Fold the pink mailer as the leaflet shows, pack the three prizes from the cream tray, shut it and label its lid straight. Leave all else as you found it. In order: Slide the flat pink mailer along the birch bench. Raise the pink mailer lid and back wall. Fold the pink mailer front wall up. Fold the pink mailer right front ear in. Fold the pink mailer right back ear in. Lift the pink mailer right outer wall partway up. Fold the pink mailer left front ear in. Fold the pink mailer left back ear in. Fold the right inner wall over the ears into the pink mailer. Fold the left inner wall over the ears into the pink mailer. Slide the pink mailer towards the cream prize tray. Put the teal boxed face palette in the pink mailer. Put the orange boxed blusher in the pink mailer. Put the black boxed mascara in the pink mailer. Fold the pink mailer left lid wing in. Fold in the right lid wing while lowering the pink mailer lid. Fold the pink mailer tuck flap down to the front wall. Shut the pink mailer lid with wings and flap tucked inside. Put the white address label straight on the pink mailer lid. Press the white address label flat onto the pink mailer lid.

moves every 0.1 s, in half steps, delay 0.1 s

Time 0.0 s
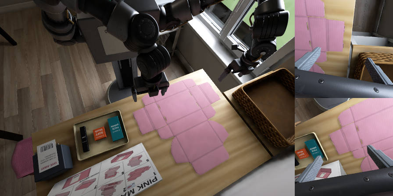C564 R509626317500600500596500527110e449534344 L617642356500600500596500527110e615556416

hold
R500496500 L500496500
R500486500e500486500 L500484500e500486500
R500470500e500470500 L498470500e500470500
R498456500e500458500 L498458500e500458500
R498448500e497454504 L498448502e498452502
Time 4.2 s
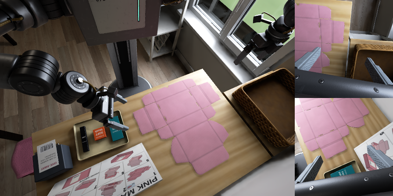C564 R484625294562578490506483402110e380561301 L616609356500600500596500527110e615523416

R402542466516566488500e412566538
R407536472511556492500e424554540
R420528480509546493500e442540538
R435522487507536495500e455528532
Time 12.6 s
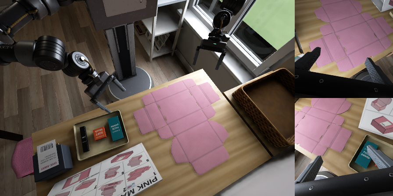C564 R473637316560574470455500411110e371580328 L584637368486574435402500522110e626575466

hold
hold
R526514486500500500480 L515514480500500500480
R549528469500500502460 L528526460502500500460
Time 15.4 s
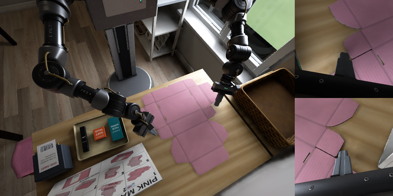C564 R520677288558577471455500411000e422603323 L610676330486576437402501522000e616595430

hold
hold
L500500500
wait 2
R502502502
R501504504500498502500 L500502502502500502500
R496504514 L496502512
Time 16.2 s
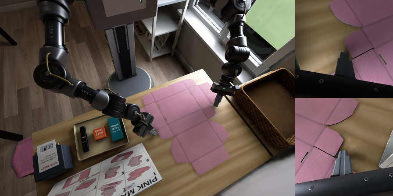C564 R520678288558576471455500411000e422605323 L610678330486576437402501522000e616596430

R490504527 L490504525
R482504544 L480504542
R473504559 L472504557
R471506564 L471504564
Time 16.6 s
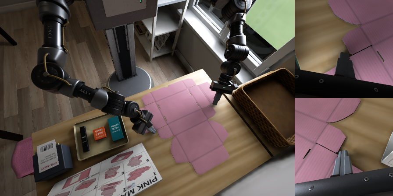C564 R518678292558576471455499411000e419605323 L609678334486576437402500522000e618595434

R471506560 L471504562
R471506560 L471504562
R471506560 L471506562
R471508562 L471504564
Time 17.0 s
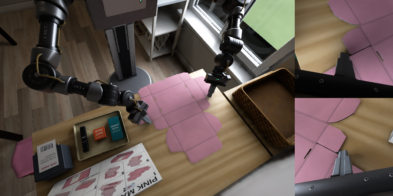C564 R512677304558576470455499411000e411606323 L603677347486576437402500521000e622595446

R471506560 L471504560
R474506553 L474504551
R480504544 L480504542
R483504534 L483504534
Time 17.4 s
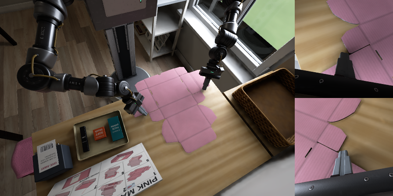C564 R507677316558576471455499411000e405608324 L597677359486576437402500522000e624594455

R488504527 L488504527
R494506515 L492504515
hold
hold
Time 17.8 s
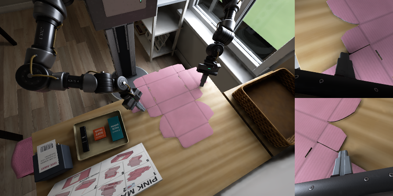C564 R504677321558576471455499411000e403609325 L595677364486576437402500522000e624594460

hold
R503482494 L494482499500500500500
R506462485502498498500 L482464499498500500500
R519456468499490490500 L448466509490502501500
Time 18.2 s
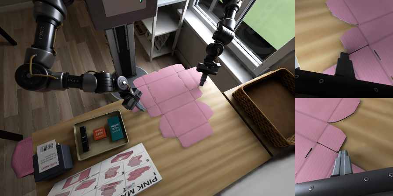C564 R505675320558577471456500410000e403608325 L594675364486576437402500522000e624594460

R525468455499478482500 L410482521485504504500
R531484440496468471500 L391494531483506506500
R532498434493462465500 L391496531481506505500
R530504430491460462500 L390498533481506505500
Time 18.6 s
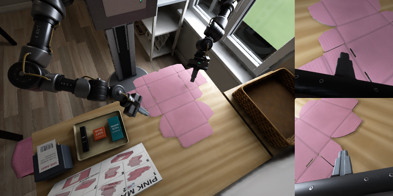C564 R510670310572566482472504404000e399606324 L575671369482569430403500525000e624596463

R532502432491460462500 L390498533481506505500e483554504
R532504434494458461500 L390500533481506505500
R527504439493462465500 L392504531481506505500
R516502462495476477500 L408518523481504505500
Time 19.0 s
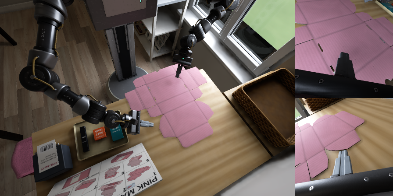C564 R517671296590544503502503400000e404612326 L552671375477559422404500529000e620608465

R506500487 L429530514483500506500
L461530506
L486522502496500501500
L498516498
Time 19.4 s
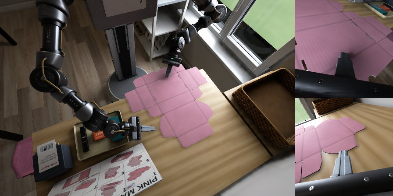C564 R518671293592538509510501400000e411614326 L540676378475551418404500529000e612624466

R504502501500500498500 L500518500
R525502508501496494500 L500514500
R548502517501494490500
R563502523502492488500
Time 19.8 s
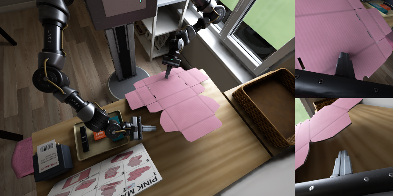C564 R521671294593535511512501401000e412615327 L540679378474550417404500530000e611626466

R563502523502492486500
R561500523502492486500
R559496525502494484500
R553486522503494482500
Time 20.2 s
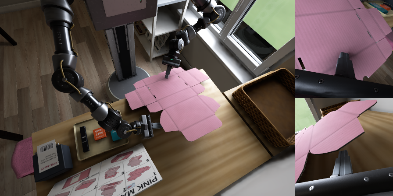C564 R534671299595526517517501402000e425620330 L540679378474550417404500530000e611626466

R544478518503492478500 L502500500
R527470510505490477500 L502488498
R509466505505490477500 L505474493500498500500
R500474500 L517466464494492501500
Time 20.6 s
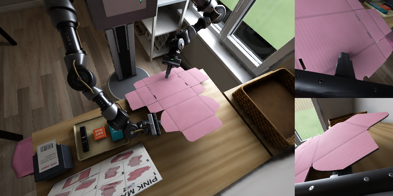C564 R542666302597510524524501403000e437623335 L540677378475550417404500529000e612626466

R498490500501498494500 L529472438490486503500e500498470
L532486434488486502500e495504465
L526502449490490503500e491510477
L514514474494494501500
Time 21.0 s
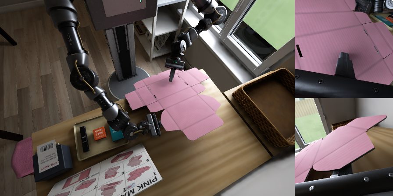C564 R542664302597505525525500403000e439624336 L545673366481544412402500521000e612625461

R497492506 L505520493
R489464523500490498500 L500524500
R480438538502482498500 L500528502
R474428551502480500500 L502528502
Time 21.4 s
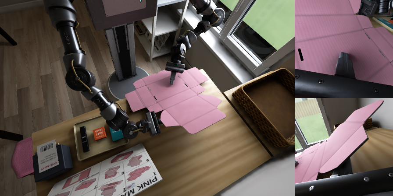C564 R540659306595504530530500405000e436623334 L546675364482541410402500520000e610628460

R471434560500480502500
R468444570497484504500
R465454574497488508500
R462464581496492512500
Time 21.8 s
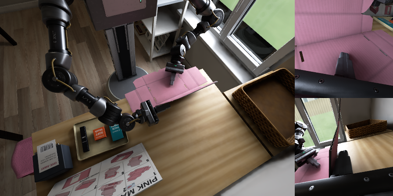C564 R534646319591507540540500409000e420615327 L547676364482540410402500519000e609629461

R462476583494496513500
R461492585492498515500
R462502583492498515500
R464514580494498515500
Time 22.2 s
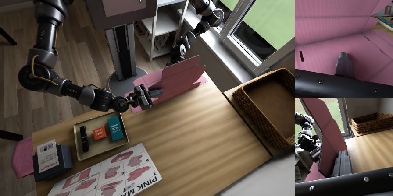C564 R526642336589518542542500409000e405610325 L547676364482540410402500519000e609629460

R467520574494498515500
R471526564494498513500
R474528553496498512500
R485520532
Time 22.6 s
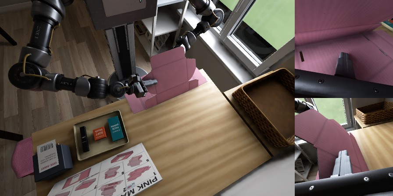C564 R519647350587529541543500410000e398608325 L547676364482540410402500519000e609629460

hold
R500504502
hold
R500502500500500502500
hold
